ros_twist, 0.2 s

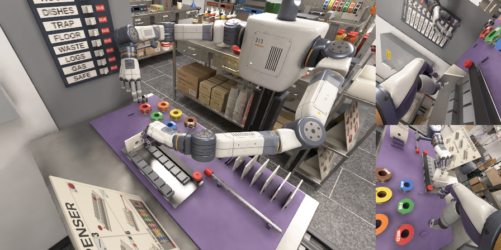R 603 -288 165, 0 0 -100, 53 85 0, 72, tips 15 3 124, 23 90 125, 7 90 126, -10 40 66, -21 39 60. L 712 -85 108, 43 -55 -71, -4 78 -63, 0, tips 15 -39 124, 17 -53 126, 6 -45 63, -10 -42 56, -22 -42 51. Base. Camera 930 323 568, -55 -53 -65, -71 70 4

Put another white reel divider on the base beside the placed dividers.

right_twist: {linear: {x: 0.000, y: 0.000, z: 0.000}, angular: {x: 0.00, y: 0.00, z: 0.00}}
right_gripper: {position: 0.071}
right_thumb: {thumb_x: 0.000, thumb_y: 0.000, thumb_z: 0.000}
right_index: {index_x: 0.000, index_y: 0.000, index_z: 0.000}
right_middle: {middle_x: 0.000, middle_y: 0.000, middle_z: 0.000}
right_ring: {ring_x: 0.000, ring_y: 0.000, ring_z: 0.000}
right_little: {little_x: 0.000, little_y: 0.000, little_z: 0.000}
left_twist: {linear: {x: -0.002, y: 0.012, z: -0.041}, angular: {x: 0.10, y: 0.01, z: 0.00}}
left_gripper: {position: 0.000}
left_thumb: {thumb_x: 0.000, thumb_y: 0.000, thumb_z: 0.000}
left_index: {index_x: 0.000, index_y: 0.000, index_z: 0.000}
left_middle: {middle_x: 0.000, middle_y: 0.000, middle_z: 0.000}
left_ring: {ring_x: 0.000, ring_y: 0.000, ring_z: 0.000}
left_little: {little_x: 0.000, little_y: 0.000, little_z: 0.000}
cmd_vel: {linear: {x: 0.000, y: 0.000}, angular: {z: 0.00}}
